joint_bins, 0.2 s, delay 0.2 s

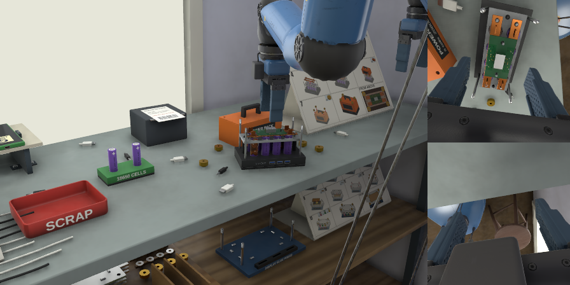R joints 40 2 113 0 -115 -40, 351 -443 188, 0 0 -100, 0 -100 0, 94. L joints -30 6 96 0 -102 92, 419 18 125, 0 0 -100, -88 48 0, 72. Torso joints 830. Base. Camera -273 706 417, 75 -56 -36, -60 -80 0

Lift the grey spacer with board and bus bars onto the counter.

128 128 128 128 128 128 255 128 127 123 128 135 128 196 128 128 128 128
